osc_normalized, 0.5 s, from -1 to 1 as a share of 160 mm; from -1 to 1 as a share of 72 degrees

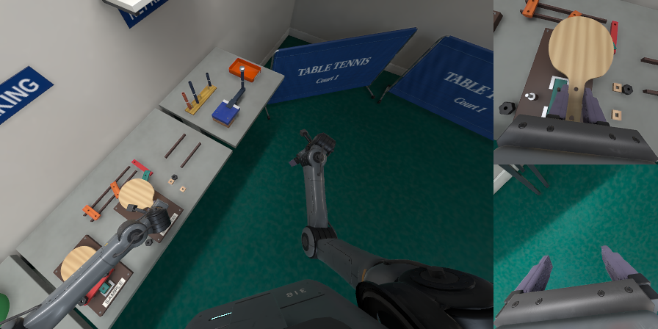R 473 -355 95, 17 9 -98, 37 -93 -3, 94. L 406 375 96, 44 45 -78, 72 -69 0, 29. Base. Camera 214 -13 864, 35 -9 -93, -24 -97 0

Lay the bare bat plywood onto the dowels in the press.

[0.000, 0.000, 0.000, 0.000, 0.000, 0.000, -1.00, -0.155, 0.153, -0.151, 0.005, -0.002, -0.008, 1.00, 0.000, 0.000, 0.000]
